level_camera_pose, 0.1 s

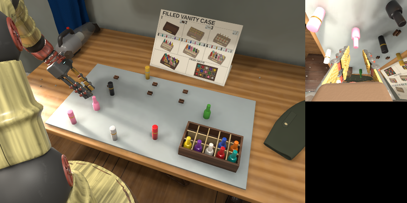R -286 695 741, 59 80 -11, 17 1 99, 36. Base. Camera 820, -1 72 69, 100 1 0
R428674435559580489517501599036 B500500500

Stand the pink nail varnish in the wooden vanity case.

R430673435545589491518501598036
